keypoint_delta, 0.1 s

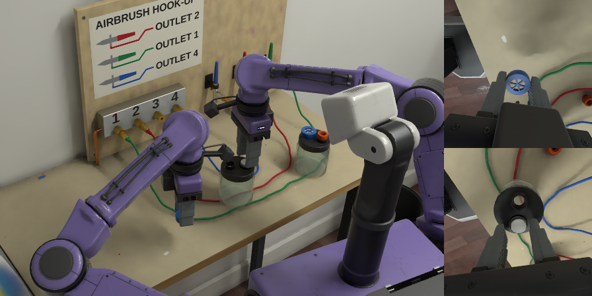R 101 901 1160, 0 100 0, -39 0 92, 35. L -31 947 1019, 0 100 0, -25 0 97, 35. Base. Camera 1023, 3 61 80, 100 -5 0

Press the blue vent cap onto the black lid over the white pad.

R524484491504500503497500499 L500500500509500466492500533 B500500500
